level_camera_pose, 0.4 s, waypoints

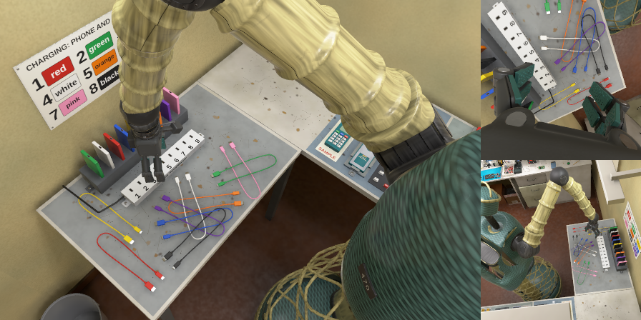R -168 869 530, 3 100 -1, 8 -2 -100, 96. Camera 1117, 6 84 53, 100 -7 0
R458717383503600499508498400096

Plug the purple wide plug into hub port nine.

R464750383505600497463499407051
